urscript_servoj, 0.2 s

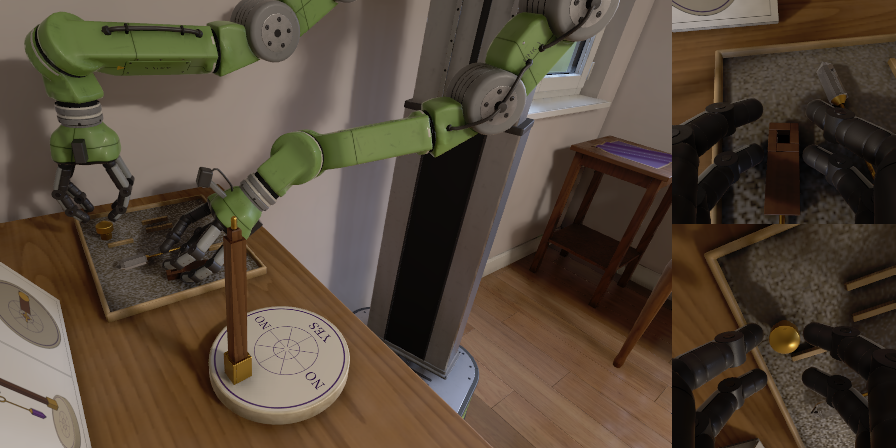R joints 20 26 15 49 36 -110 -125, 569 -376 64, 0 0 -100, -78 63 0, 26, tips 19 -21 147, 18 21 147, -18 21 147, -18 -21 147. L joints -45 15 5 57 -18 -33 131, 553 -201 34, 68 -39 -62, -50 -87 0, 28, tips 18 22 147, 18 -22 146, -18 -22 146, -18 22 146. Torso joints 818. Camera 882 277 430, -74 -45 -49, -56 82 10
servoj([0.3509, 0.4604, 0.2612, 0.8588, 0.6267, -1.9260, -2.1890]) # right
rq_move(202) # right
set_thumb([0.019, -0.021, 0.147]) # right
set_index([0.018, 0.021, 0.147]) # right
set_middle([-0.018, 0.021, 0.147]) # right
set_ring([-0.018, -0.021, 0.147]) # right
servoj([-0.7859, 0.2615, 0.0835, 0.9950, -0.3069, -0.5723, 2.2831]) # left
rq_move(198) # left
set_thumb([0.018, 0.022, 0.147]) # left
set_index([0.018, -0.022, 0.146]) # left
set_middle([-0.018, -0.022, 0.146]) # left
set_ring([-0.018, 0.022, 0.146]) # left
set_torso([0.818])

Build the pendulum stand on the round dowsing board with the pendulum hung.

rq_move(201) # right
rq_move(213) # left
set_thumb([0.018, 0.017, 0.147]) # left
set_index([0.018, -0.018, 0.146]) # left
set_middle([-0.018, -0.018, 0.146]) # left
set_ring([-0.018, 0.018, 0.146]) # left
